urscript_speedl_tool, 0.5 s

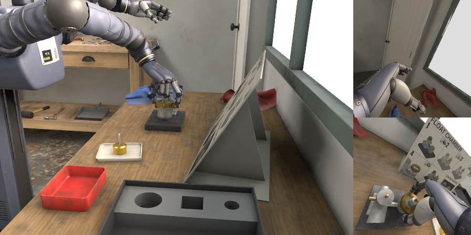R -35 307 1030, 0 100 1, 88 0 -48, 65, tips 15 7 124, 24 87 125, 7 87 125, -10 41 65, -22 40 58. L -57 50 1360, 83 50 -26, -41 23 -88, 96, tips 15 12 123, 21 -106 124, 4 -106 125, -13 -107 122, -28 -104 102. Base. Camera 396, 0 33 94, 100 -1 0

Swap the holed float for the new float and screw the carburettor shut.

speedl(in_tool([-0.001, 0.001, -0.001, -0.01, -0.01, 1.68]), a=5) # right
rq_move(82) # right
set_thumb([0.000, 0.000, 0.000]) # right
set_index([0.000, 0.000, 0.000]) # right
set_middle([0.000, 0.000, 0.000]) # right
set_ring([0.000, -0.001, 0.002]) # right
set_little([0.001, -0.003, 0.004]) # right
speedl(in_tool([0.000, 0.000, 0.000, 0.00, 0.00, 0.00]), a=5) # left
rq_move(0) # left
set_thumb([0.000, 0.000, 0.000]) # left
set_index([0.000, 0.000, 0.000]) # left
set_middle([0.000, 0.000, 0.000]) # left
set_ring([0.000, 0.000, 0.000]) # left
set_little([0.000, 0.000, 0.000]) # left
set_base([0.000, 0.000, 0.000])
